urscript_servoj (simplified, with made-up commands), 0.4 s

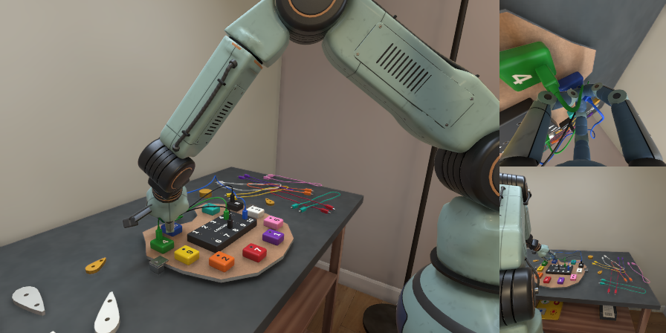R joints -27 37 99 -78 44 126, 562 131 821, 54 -43 -73, 59 -42 69, 2, tips 0 -5 143, 10 2 145, -11 3 145. Torso joints 189. Base. Camera 34 569 1143, 53 -80 -27, -83 -56 3
servoj([-0.4752, 0.6387, 1.7332, -1.3581, 0.7748, 2.2032])
rq_move(252)
set_thumb([0.000, -0.005, 0.143])
set_index([0.010, 0.002, 0.145])
set_middle([-0.011, 0.003, 0.145])
set_torso([0.189])
set_base([0.000, 0.000, 0.0000])

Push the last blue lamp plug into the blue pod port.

servoj([-0.4698, 0.6657, 1.7246, -1.3709, 0.7655, 2.2192])
rq_move(230)
set_thumb([0.000, 0.008, 0.134])
set_index([-0.017, -0.009, 0.126])
set_middle([0.015, -0.008, 0.127])
